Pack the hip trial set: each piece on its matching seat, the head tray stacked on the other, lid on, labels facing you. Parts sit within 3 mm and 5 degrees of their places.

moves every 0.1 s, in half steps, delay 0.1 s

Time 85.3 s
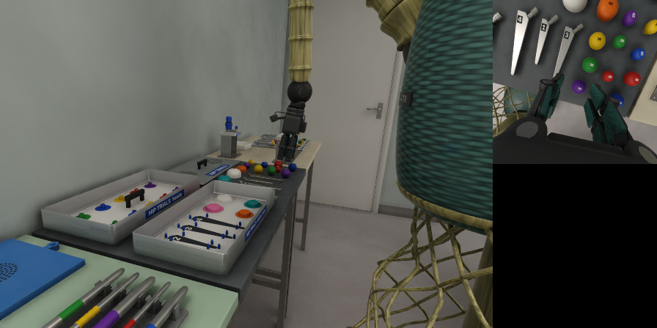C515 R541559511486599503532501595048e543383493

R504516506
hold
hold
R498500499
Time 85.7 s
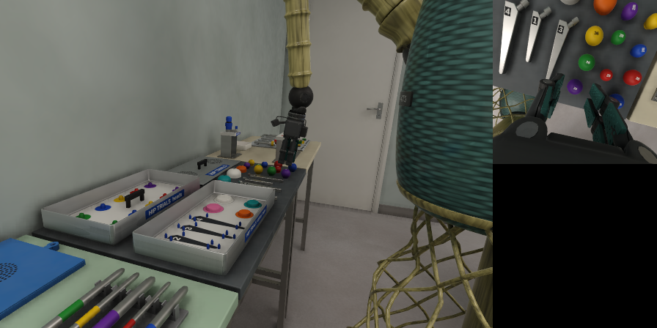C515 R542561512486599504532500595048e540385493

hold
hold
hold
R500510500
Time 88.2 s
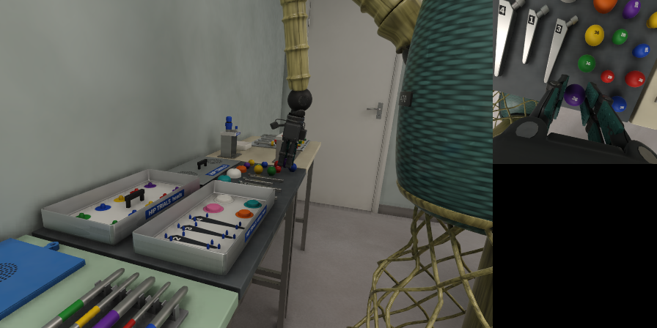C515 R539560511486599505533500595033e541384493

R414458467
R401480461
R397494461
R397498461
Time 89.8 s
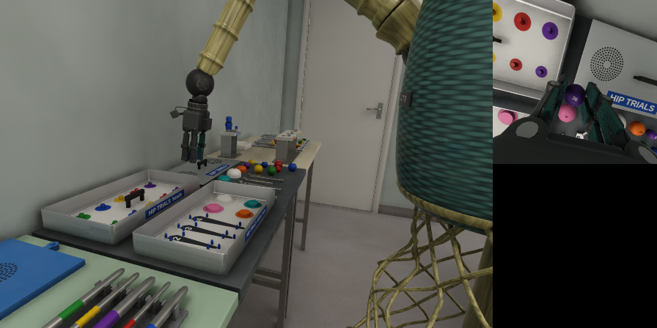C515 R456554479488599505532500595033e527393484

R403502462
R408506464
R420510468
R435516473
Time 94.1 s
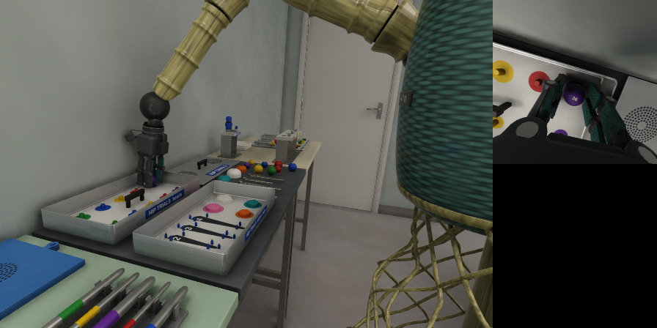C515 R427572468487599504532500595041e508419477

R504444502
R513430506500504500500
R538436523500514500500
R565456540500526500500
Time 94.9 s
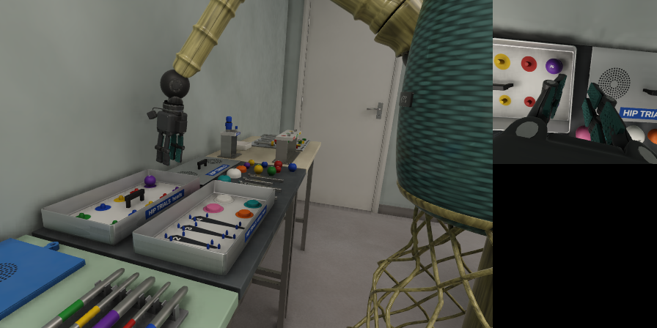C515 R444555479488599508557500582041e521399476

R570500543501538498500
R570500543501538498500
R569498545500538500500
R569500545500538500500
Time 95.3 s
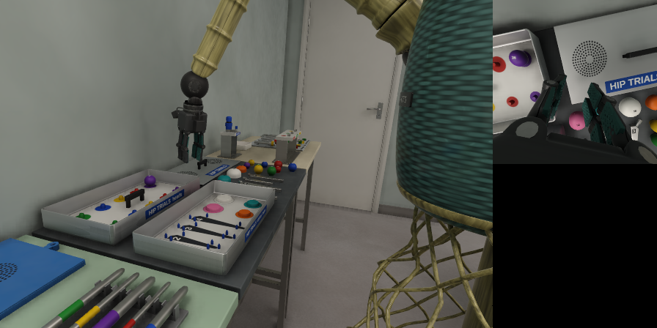C515 R457555487491599511576500565041e523394474

R570500543501538498500
R570500543501538498500
R568500542501540498500
R570498543501540498500
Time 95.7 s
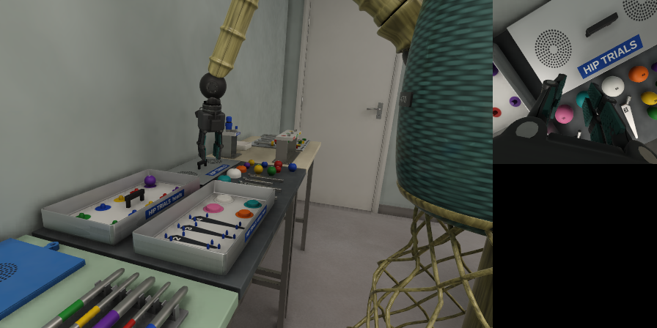C515 R474555498494599513592500538041e527389473

R570498543500538500500
R570500543500538500500
R570500543501538498500e514490518
R568500542501538498500
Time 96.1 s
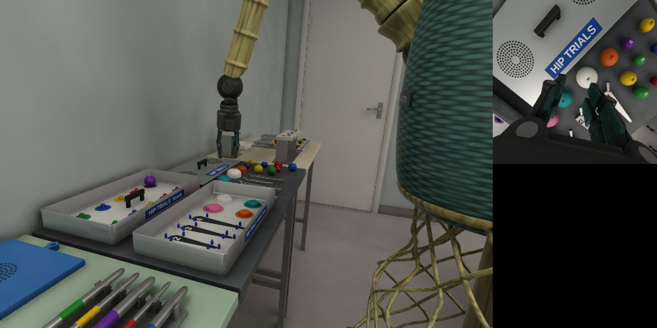C515 R488555506497599513599501513041e530387475

R568500542501538498500
R572502544501538498500
R570506543500534500500
R565514540500528500500
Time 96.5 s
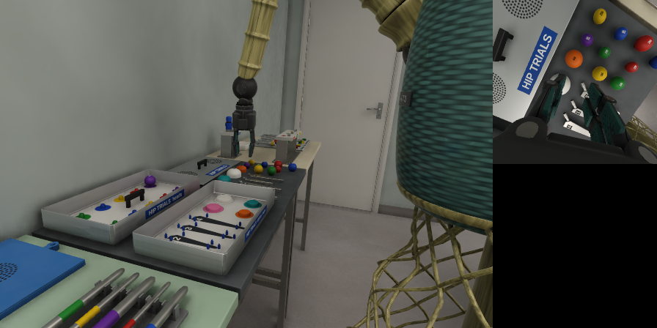C515 R505556516502599514598500482041e534385482

R553520533501518498500
R540524524501510498500
R519520511
R507514504
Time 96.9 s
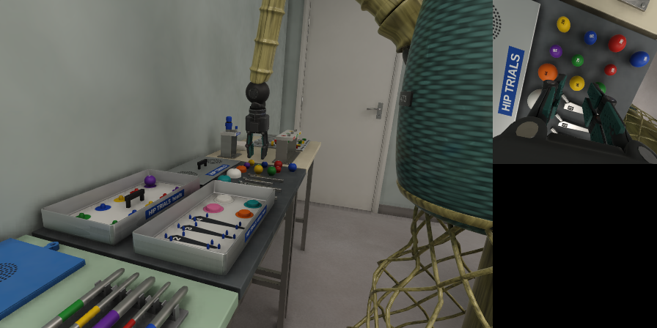C515 R515560523504599513595500470041e534388488

hold
R502502501
hold
R498500499
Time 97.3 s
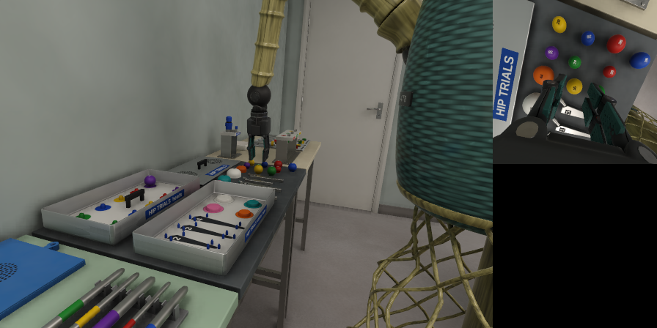C515 R516562523504599513595500470041e533389488

hold
hold
hold
hold
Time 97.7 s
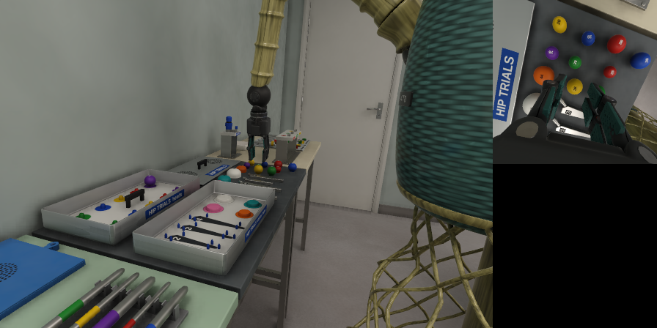C515 R515562523504599513595500470041e533389488

R503500499500496500503
R501500498500490500500
R500498500500480500500
R500498500500470500500
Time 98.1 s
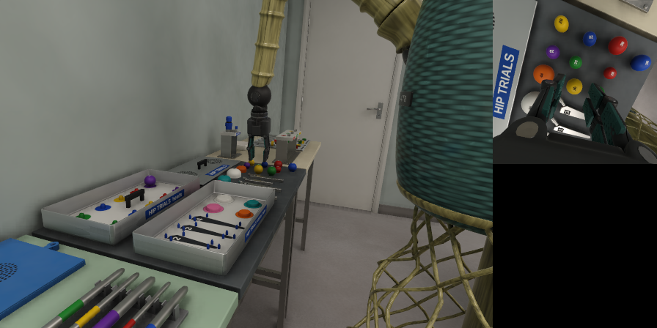C515 R515562523504599513597500475044e533389488

R502500501500464500500
R503500499500464500500
R501498498500466500500
R501498498500468500500
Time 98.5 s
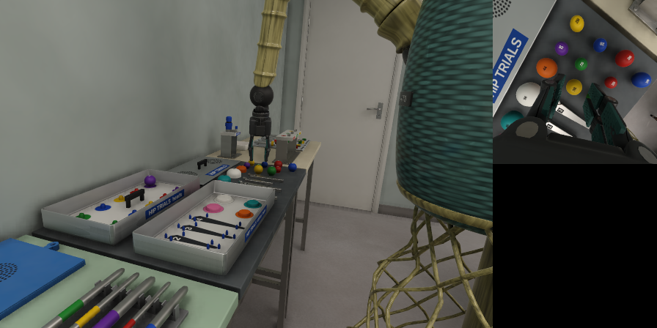C515 R516562523500599514600500501044e535388490

R500498500500468500500
R500500500500466500500
R500500500500466500500
R500500500500466500500
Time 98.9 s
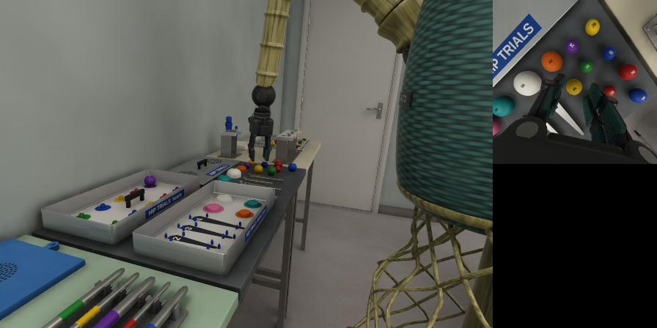C515 R516562523497599514597500525044e537388493

R500498500499466502500
R501500498499468502500
R503500499500468500500
R500500500500466500500
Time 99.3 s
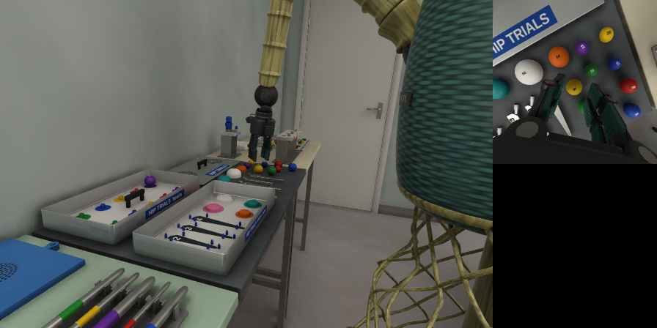C515 R516562523493599512588500548044e540387496

R500498500500466500500
R501498498500468500500
R501500498500468500500
R500500500500466500500
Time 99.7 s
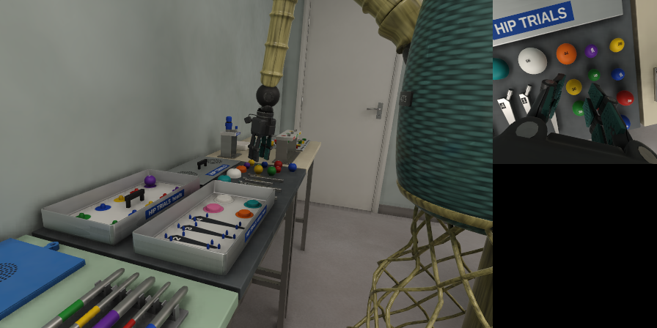C515 R516562523490599510571500571044e543387501

R500500500500466500500
R503500499500466500500
R503500499500466500500
R500498500500466500500
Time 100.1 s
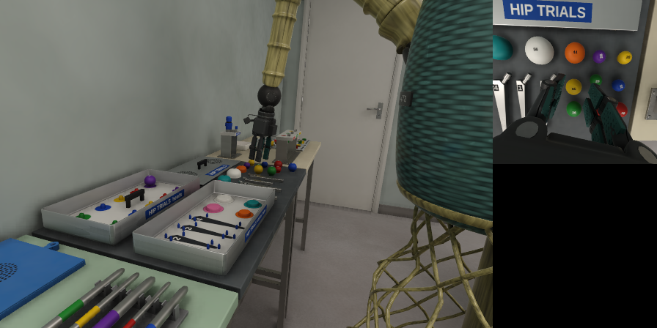C515 R516562524488599507553500585044e546387504

R500498500500466500500
R500498500500466500500
R501500498500474500500
R501500498500486500500
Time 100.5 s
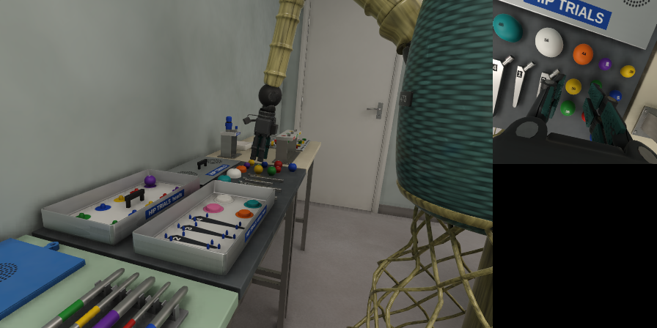C515 R516561524487599504531500595044e551388511

hold
hold
hold
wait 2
R501510498
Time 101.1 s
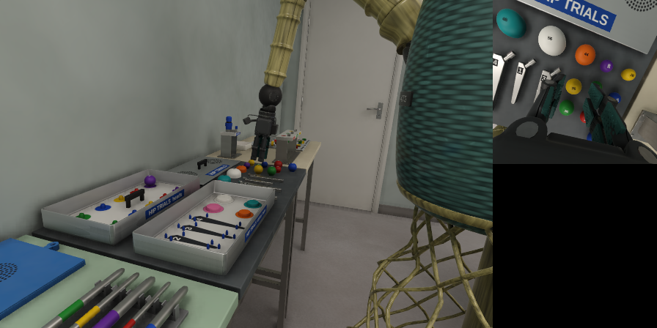C515 R516562524487599504527500596044e552388512

R501522498
R500538500
R498546499
R500544500
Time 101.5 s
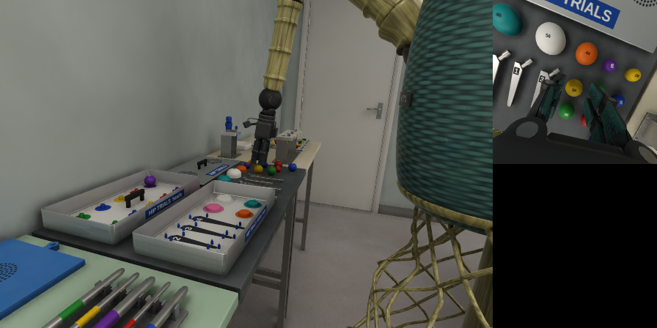C515 R516568524487599504527500596044e544394510

R500532500e460528483
R501520498e471518486
R501510498
R500504500
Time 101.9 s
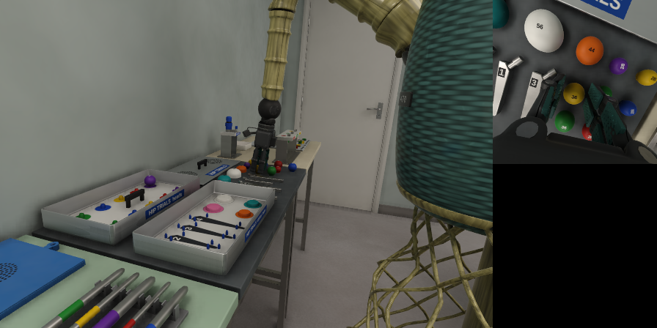C515 R516574524487599504527500596044e538398508

hold
hold
R501498498500502500487
hold
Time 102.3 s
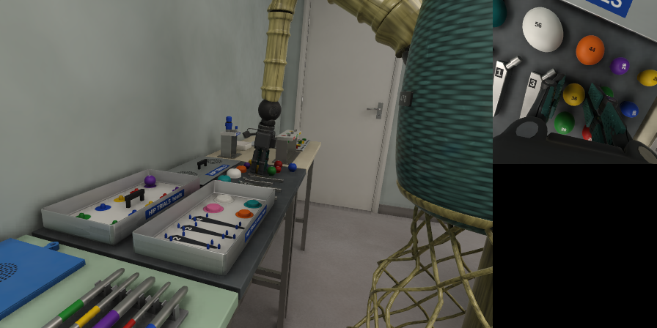C515 R516575524487599504527500596044e538398508

hold
hold
hold
hold
R499488497
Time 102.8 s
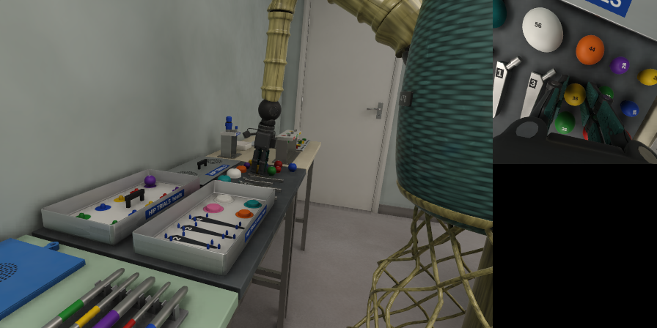C515 R516574524487599504528500596032e538398508

R499472497
R501446498
R495428496
R475424479
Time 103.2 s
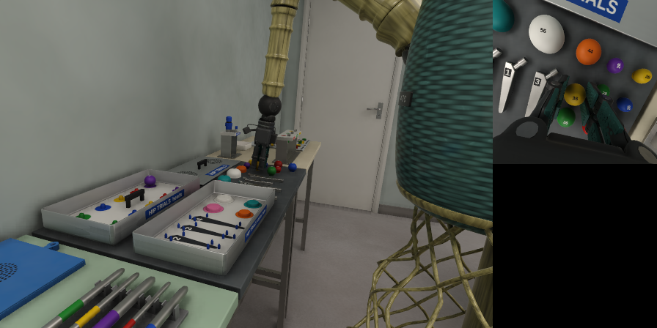C515 R516566523487599504528500596032e549390511

R452434457500498500500
R433456441
R423478434500500500500
R421494430e458506462
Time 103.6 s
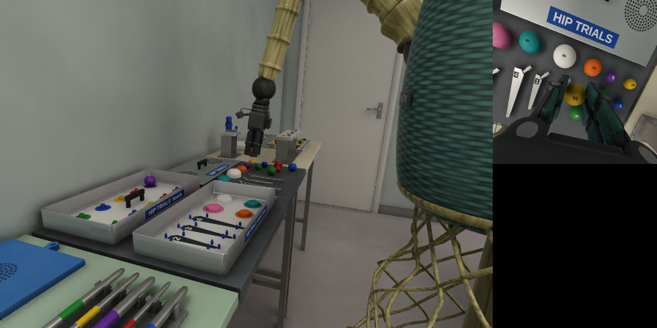C515 R507555516487599504527500596032e553384508

R421498430
R419498429
R419500429
R418500427
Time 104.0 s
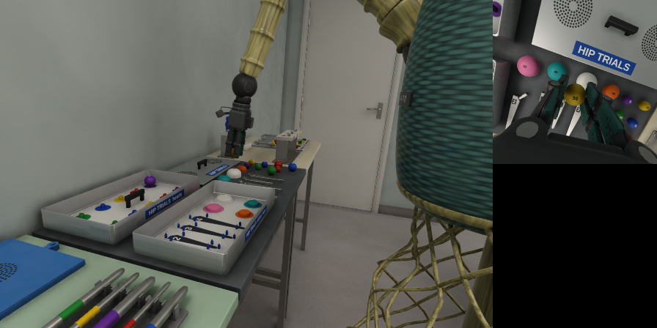C515 R488554499487599504528500596032e541386497

R420500428
R419498429e460522467
R419498429e463524471
R419498429e461524466
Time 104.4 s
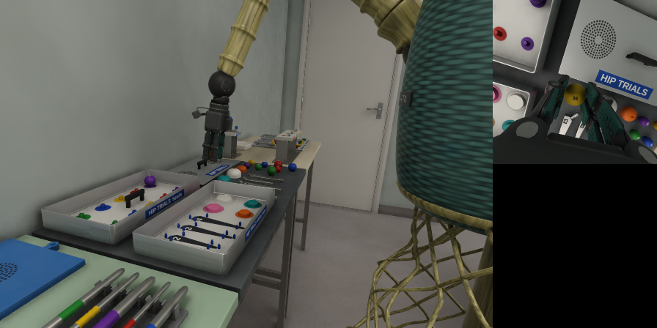C515 R470554484487599504528500596032e532391489

R421500430e460526463
R419500429e460528463
R421500430e462530464
R421498430e462532464
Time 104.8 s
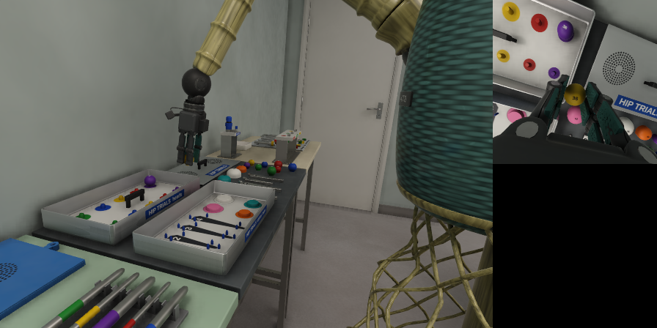C515 R455554470487599504528500596032e525395483

R419498429e463534462
R420500428e461536461
R421500430e462538459
R423502434e464540460
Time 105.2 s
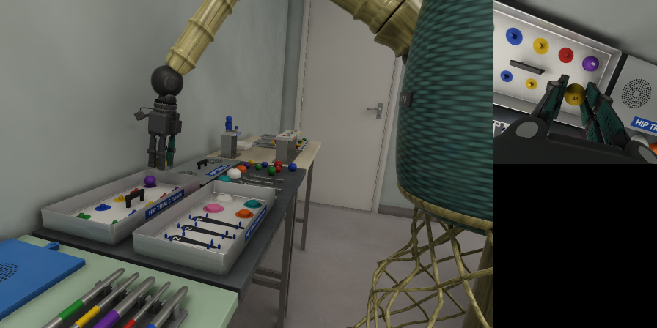C515 R435554453487599504528500596032e515405472

R430506437e465544463
R439510446
R449516458
R464520469
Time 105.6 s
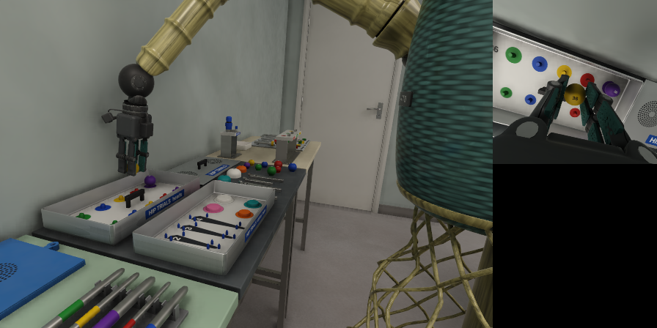C515 R422555442487599504528500596032e509412466

R478522481
R491516491
R499510497
hold
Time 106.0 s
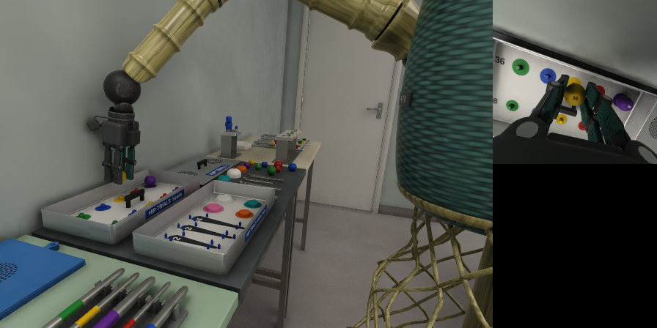C515 R416560437487599504528500596032e505418462

hold
R500500500
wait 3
R502510501
R502522501
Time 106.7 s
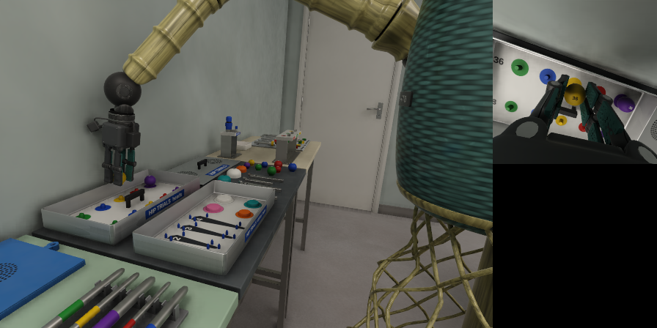C515 R416561437486599504528500596032e505419462

R501538498
R498544499
R500540500
R500526500
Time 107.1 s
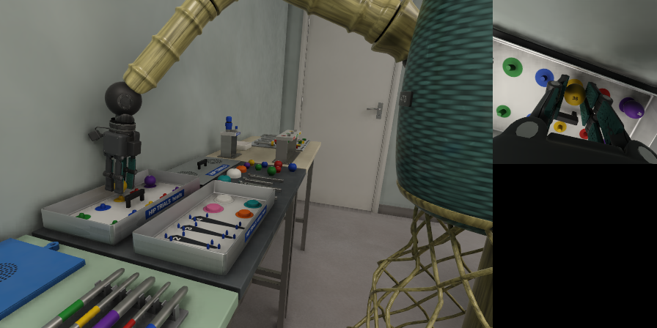C515 R416569437487599504528500596032e502424461

R503516499
R503512499
R500506500
hold
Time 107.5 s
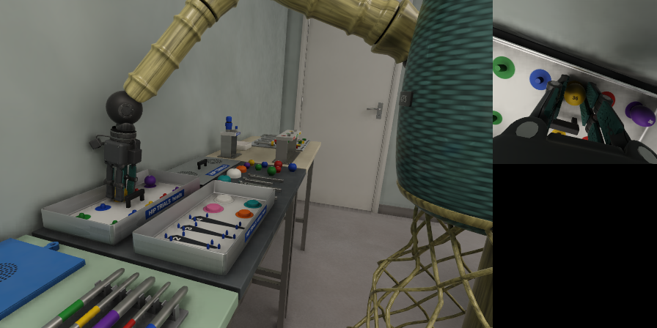C515 R417572437486599504528500596032e502426460

hold
hold
hold
R500502500500500500509
hold
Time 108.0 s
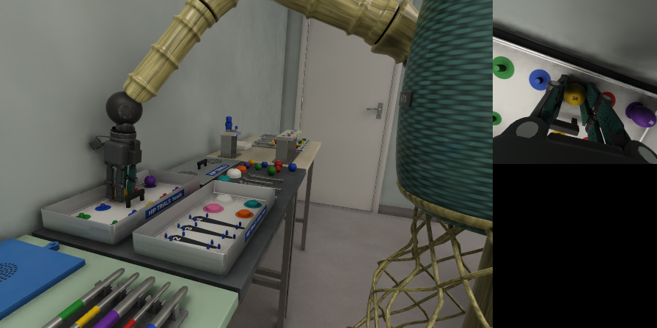C515 R417572437486599504528500596039e502426460

hold
hold
hold
R501498498
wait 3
R500488500e504494506
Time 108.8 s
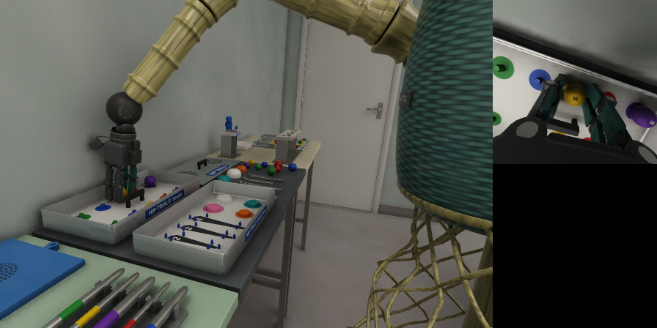C515 R417572437486599504528500596041e502426460

R500472500e509482509
R504446502e516464512
R511430505500500500503e524450514
R534432526500502500503e533436523
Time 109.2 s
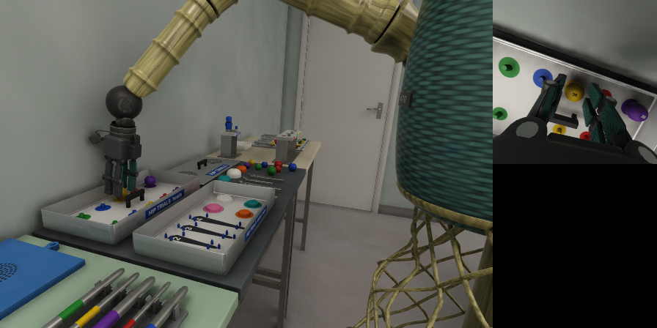C515 R417567437486599504527500596041e503422462

R562450546e541432531
R578470558501504498500e542436536
R585488563501506498500
R587498563501506498500
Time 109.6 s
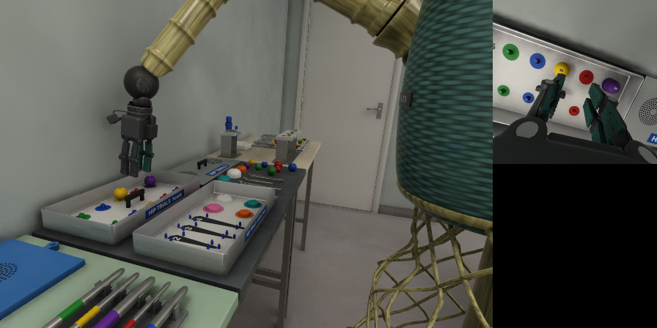C515 R428555446486599504529500596044e512408468

R587500563501506498500
R587500564500506500500
R587500564500506500500
R588500565501506498500
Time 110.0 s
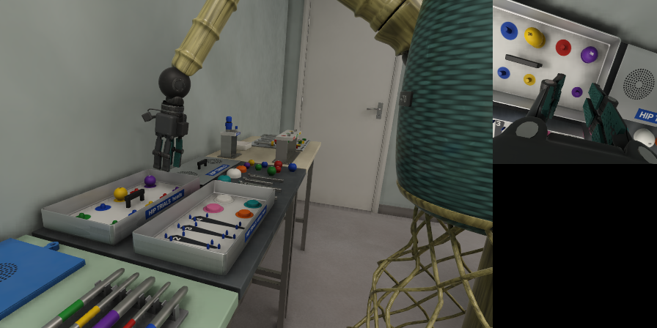C515 R447555459486599505533500594044e520398473

R587500563501506498500
R586500562501506498500e534472530
R586498562501506498500e534474530
R587500564501506498500e532474525
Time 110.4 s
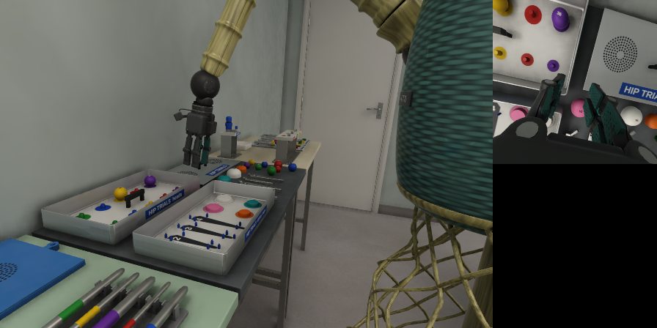C515 R465555473486599505538500593044e527391478

R585500563501506498500e531476519
R586500562501506498500
R586498562500506500500
R587500563500506500500
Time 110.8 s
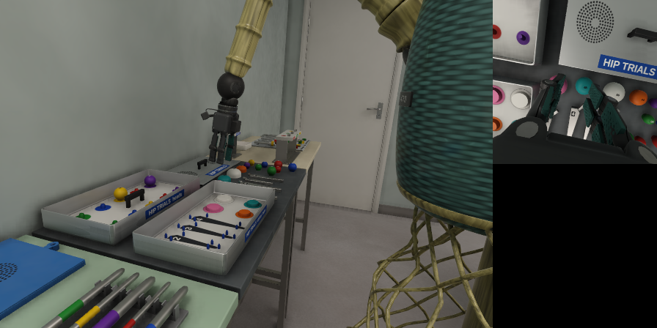C515 R484555487487599506542500591044e534385482

R587500563501506498500
R586500562501506498500
R586500562501508498500
R585500563501508498500
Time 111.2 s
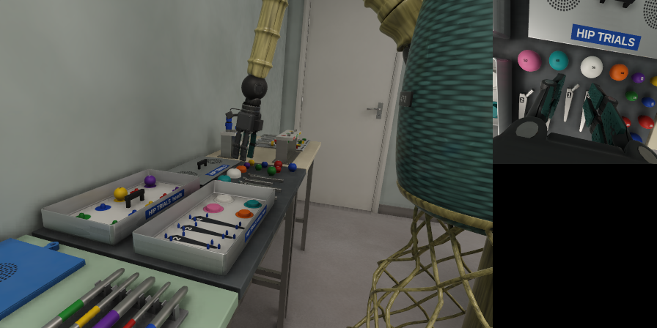C515 R505555502487599506546501589044e542381490

R584502561501506498500
R578508556
R569514549500504500500
R550520538
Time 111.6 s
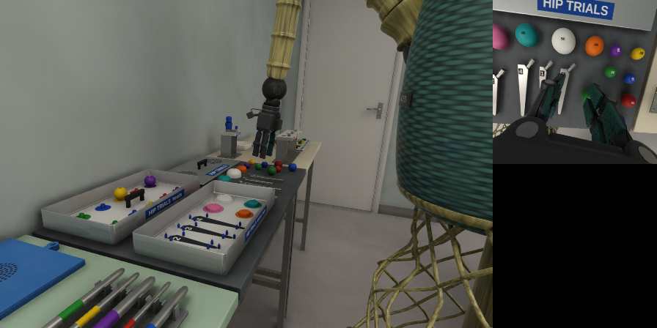C515 R521556513488599506549500587044e547381496

R534524526
R516520512
R507514504
hold
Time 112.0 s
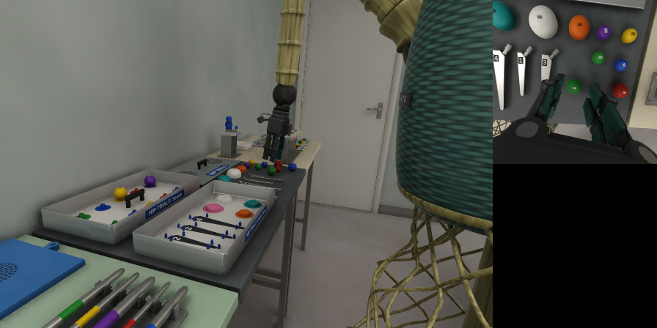C515 R529560520488599506550501586044e546384500

hold
R498498499
hold
R498500499
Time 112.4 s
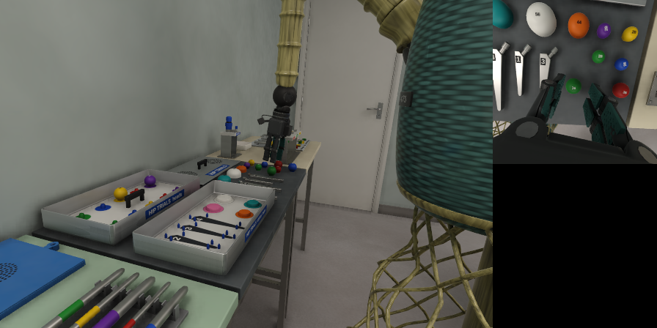C515 R529561520488599507550500586044e545385499

hold
hold
R501510498e475512483
R501524498e459524480
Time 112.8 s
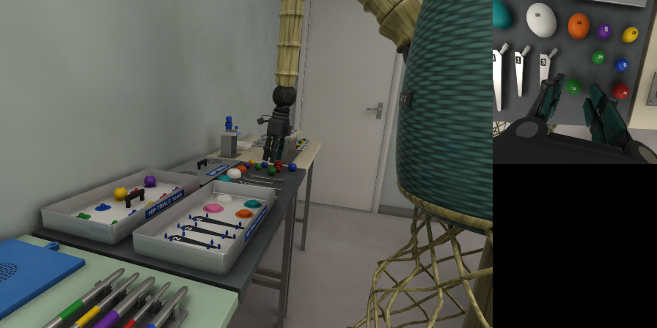C515 R529562520488599507550500586044e543386498

R499540497e448540484
R498548499e444548486
R500542500e451546487
R500532500e464534491
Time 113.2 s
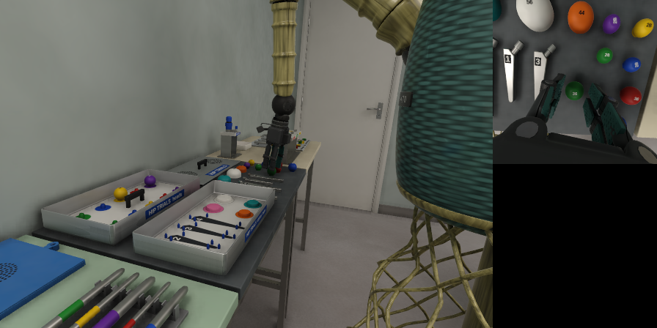C515 R529571519488599506550500586044e532395495

R501520498e478522496
R501512498e487514496
R500504500e493506496
Re498502499
